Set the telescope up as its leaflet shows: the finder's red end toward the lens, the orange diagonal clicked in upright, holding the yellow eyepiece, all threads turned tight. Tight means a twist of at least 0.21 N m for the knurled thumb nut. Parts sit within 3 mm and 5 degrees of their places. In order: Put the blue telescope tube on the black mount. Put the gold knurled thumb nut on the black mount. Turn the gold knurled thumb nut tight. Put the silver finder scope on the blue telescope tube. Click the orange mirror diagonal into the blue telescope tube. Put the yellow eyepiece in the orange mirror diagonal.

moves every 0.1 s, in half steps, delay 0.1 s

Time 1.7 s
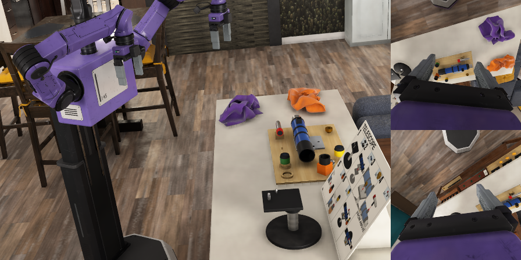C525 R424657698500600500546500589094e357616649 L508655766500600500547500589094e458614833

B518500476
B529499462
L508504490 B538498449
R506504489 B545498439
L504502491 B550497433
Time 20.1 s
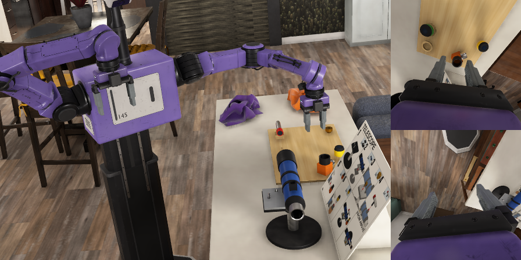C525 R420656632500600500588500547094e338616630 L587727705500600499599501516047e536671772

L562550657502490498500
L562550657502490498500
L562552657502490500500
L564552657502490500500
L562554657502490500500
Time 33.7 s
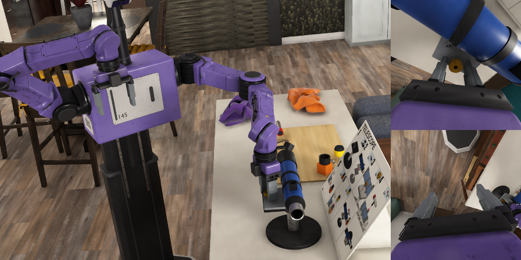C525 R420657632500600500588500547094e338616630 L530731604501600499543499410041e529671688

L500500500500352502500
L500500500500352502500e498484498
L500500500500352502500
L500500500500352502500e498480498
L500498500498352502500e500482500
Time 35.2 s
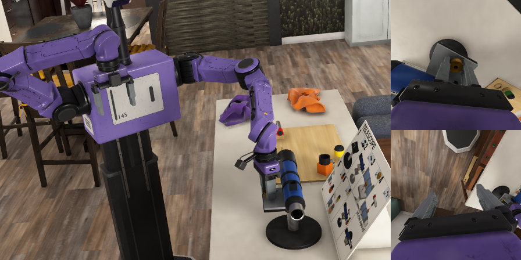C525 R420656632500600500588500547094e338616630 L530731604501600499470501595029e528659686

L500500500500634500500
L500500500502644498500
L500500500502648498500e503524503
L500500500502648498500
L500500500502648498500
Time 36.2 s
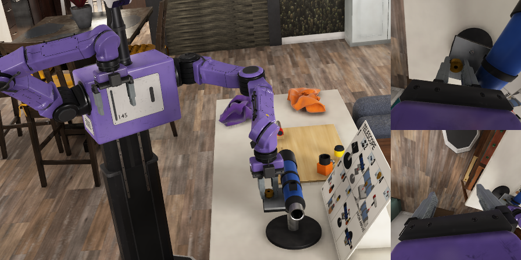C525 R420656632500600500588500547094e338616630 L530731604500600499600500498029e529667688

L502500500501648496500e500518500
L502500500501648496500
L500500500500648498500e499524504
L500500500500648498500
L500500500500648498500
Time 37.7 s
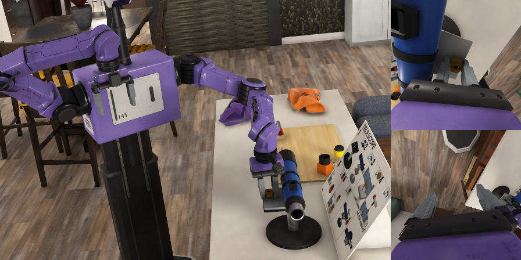C525 R420656632500600500588500547094e338616630 L530731604500600499400501509029e528678688

hold
hold
hold
hold
L500500500498454500512e502500500
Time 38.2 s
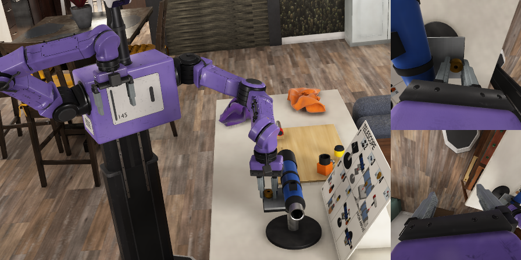C525 R420656632500600500588500547094e338616630 L530731604500600499403501525029e528678688

L500500500498406500500
L500500500498370500500e504490501
L502500500500356500500
L500500500500354502500e502486500
L502500500500352502500
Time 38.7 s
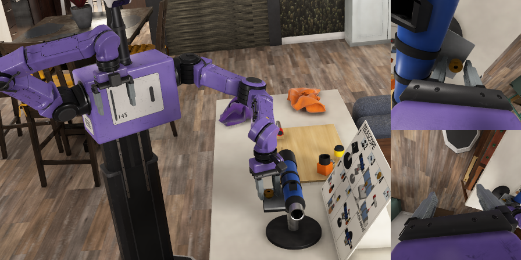C525 R420657632500600500588500547094e338616630 L530731604501600499406501466041e528676688

L500500500498352502500e502490498
L500500500498352500500
L500498500498352500500
L500498500500350502500e500486498
L500500502500350502500
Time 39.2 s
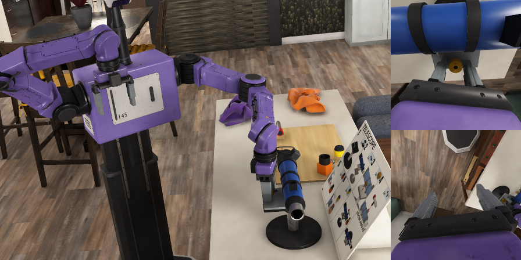C525 R420656632500600500588500547094e338616630 L530731604501600499482499402041e529673688

L500500500500352502500
L500500500498352502500e502480498
L502500500498352502500
L500500502498352502500e502486498
L500498502500352502500
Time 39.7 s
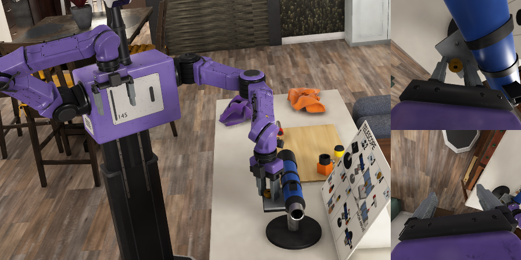C525 R420656632500600500588500547094e338616630 L530731604501600499582499443041e529669688

L500500502500352502500e498484498
L500498500500350502500
L500500500498350502500e500480498
L500500500498352502500
L500500500498352502500e499484496
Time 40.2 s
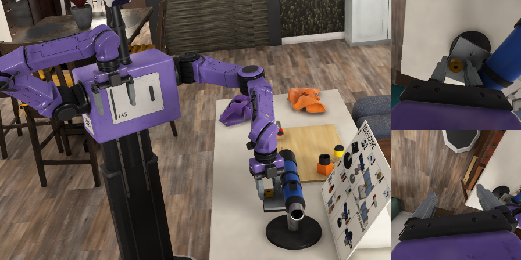C525 R420656632500600500588500547094e338616630 L530731604501600499594499534041e529665687

L500498500500352502500
L500498500500352502500e496482499
L500500500500352502500
L500500500498352502500e497478497
L500500500498366500460
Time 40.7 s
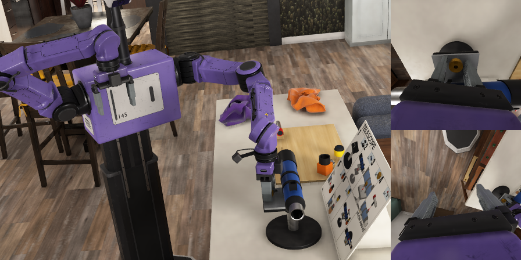C525 R420656632500600500588500547094e338616630 L530731604501600500508500600041e528660687

L500498500500444500500e498494500
L500500500500534500500
L500498500500604500500e507520506
L500498500500636498500
L500498500502646498500e503522503
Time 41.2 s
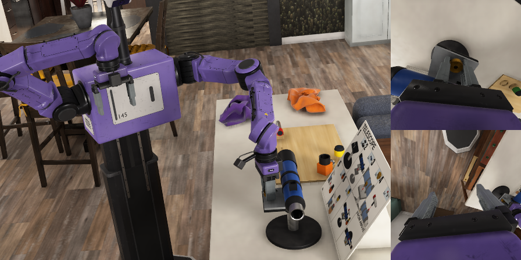C525 R420656632500600500588500547094e338616630 L530731604501600499492501600029e528660687

L500498500502648498500
L500498500502648498500e504524501
L500498500502648498500
Re500500502 L500500500502648498500e502524502
L500500500502648498500
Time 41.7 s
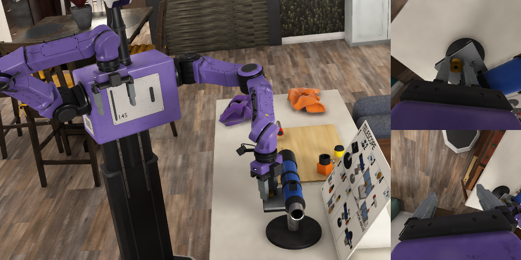C525 R420656632500600500588500547094e338617630 L530731604501600499582500558029e529665687

L500500500502648498500e498522500
L500500500501648496500
L502500500501648496500e501518504
L502500500501648496500
L502500500501650496500e500520502
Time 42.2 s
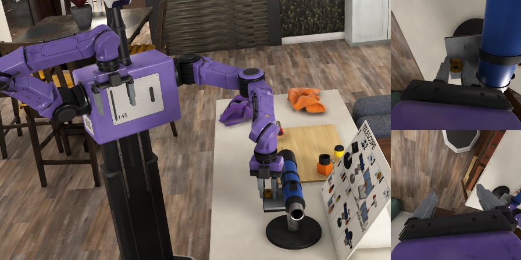C525 R420656632500600500588500547094e338616630 L530731604500600499591499459029e529669688

L502500500501650496500
L502500500500650498500e499522504
L502500500500648498500
L502500500500648498500e499520504
L502500500500648498500
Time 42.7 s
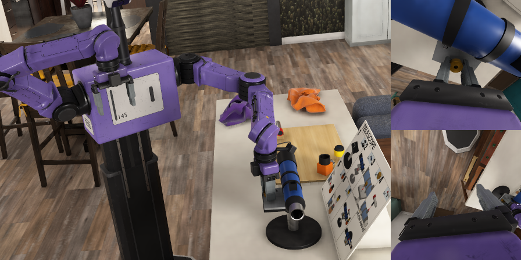C525 R420656632500600500588500547094e338616630 L530731604501600499509499400029e529673688

L502500500500648498500e498518500
L502500500500648498500
L502500500500648498500e498518502
L502500500502648498500
L502500500502650498500e494518499
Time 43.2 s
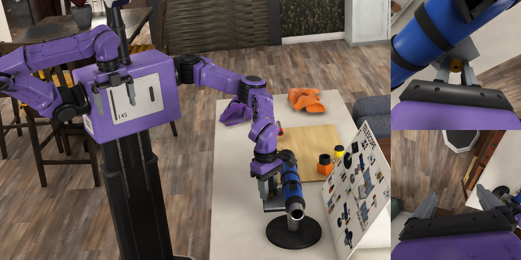C525 R420656632500600500588500547094e338616630 L530731604500600499413500451029e529677688

L500500500503634497500
L500500500500556498500
L500500500500466498513e498498498
L500500500498398500500
L500500500498366500500e503490503
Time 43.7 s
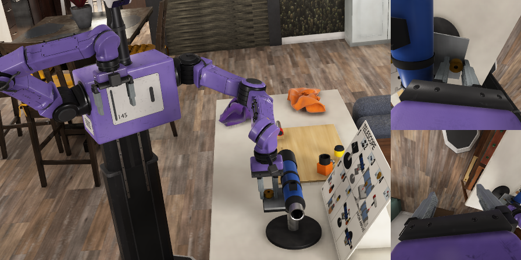C525 R420656632500600500588500547094e338616630 L530731604501600499400501501042e528678688

L500500500498354500500
L500500500500352502500e501486496
L500498500500352502500
L500498500498352502500e502486498
L500500500498352500500
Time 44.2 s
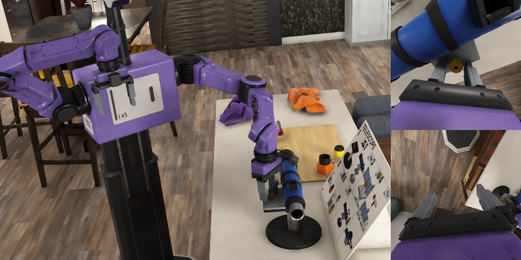C525 R420656632500600500588500547094e338616630 L530731604501600499452500412042e529674688

L500500500498350502500e503486503
L500500500500350502500
L500500500500352502500e500484500
L500498500500352502500
L500500500498352502500e502484500
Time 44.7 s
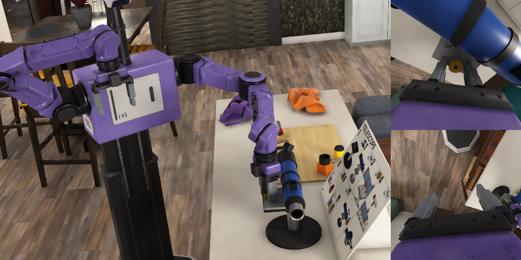C525 R420656632500600500588500547094e338616630 L530731604501600499552499415042e529671688

L500498500498352502500
L500500502500352502500e500484500
L500498500500352502500
L500500500500352502500e498482500
L500500500498350500500
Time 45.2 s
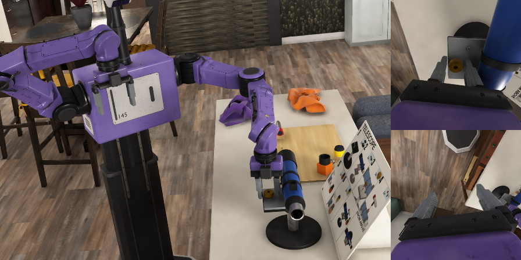C525 R420656632500600500588500547094e338616630 L530731604501600499600499503042e529667687

L500500502498350502500e502484498
L500500500498352502500
L500498500498352502500e498486498
L500498500500352502500
L500500500500352502500
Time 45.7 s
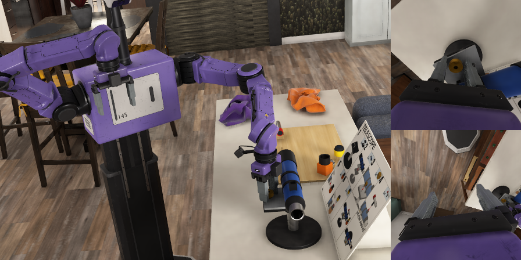C525 R420656632500600500588500547094e338616630 L530731604501600499556500583042e529664687

L500500500498352502500e497478497
L500498500498360502500
L500498502498398500500
L500498500500442500500
L500500500
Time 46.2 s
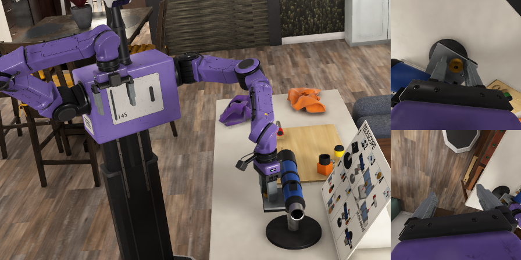C525 R420656632500600500588500547094e338616630 L530731604501600499463501593042e528659686

hold
hold
hold
L500500500500548500460e503510503
L500500500500594500460
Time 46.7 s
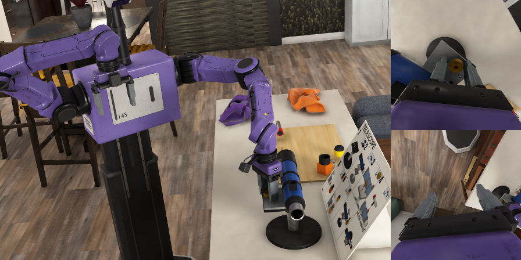C525 R420656632500600500588500547094e338616630 L530731604501600500454501589042e528659686

L500500500500630500470e507524504
L502500500500642498500
L502500500502646498500e505528503
L502500500502648498500
L500500500502648498500
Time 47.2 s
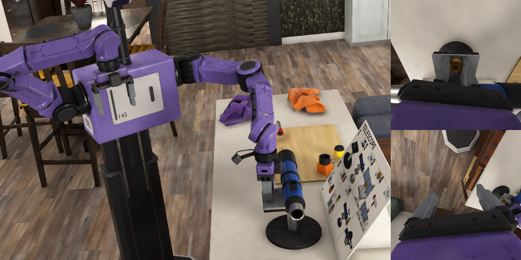C525 R420656632500600500588500547094e338616630 L530731604501600499532501595029e529662687

Re502500500 L500500500502648498500e502522502
L500500500502648498500
L500500500502648498500
L500500500502650498500e498524500
L502500500503644497500
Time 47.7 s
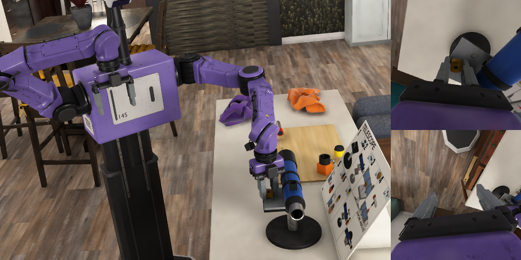C525 R420656632500600500588500547094e338616630 L530731604500600499600500510028e529667688

L502500500501618496500
L502500500501588496500
L502500500500564498500
L502500500500554498500e500510502
L502500500500550498500
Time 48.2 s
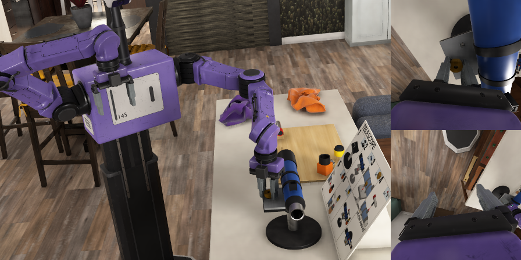C525 R420656632500600500588500547094e338616630 L530731604500600499583500445028e529669688

L502500500500554498500
L502500500500580498500
L500500500500610498500e499514504
L500500500500634498500
L502500500500644498500e498522502
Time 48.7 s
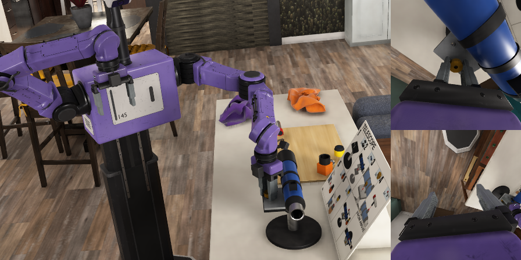C525 R420656632500600500588500547094e338616630 L530731604500600500547500412028e529671688

L502500500500646498500
L502500500500648498500
L502500500500648498500e498518502
L502500500500648498500
L502500500500648498500
